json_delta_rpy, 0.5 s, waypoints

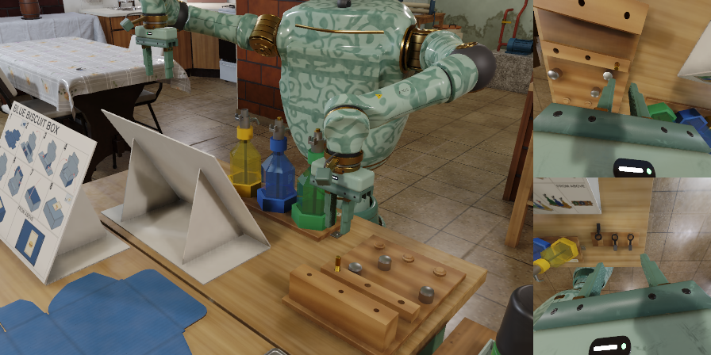R 393 -408 306, 1 0 -100, 0 -100 0, 62. L 605 235 129, 0 0 -100, -21 -98 0, 25. Base. Camera 1355 536 590, -77 -48 -42, -53 85 1

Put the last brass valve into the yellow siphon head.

{"right": {"position": {"x": 0.0, "y": -0.1, "z": -0.1}}, "left": {"position": {"x": 11.4, "y": 12.1, "z": -35.0}, "rotation": {"roll": 0.0, "pitch": -0.5, "yaw": 0.0}}, "base": {"forward": 0.1, "left": 0.1, "turn_left": 0.0}}
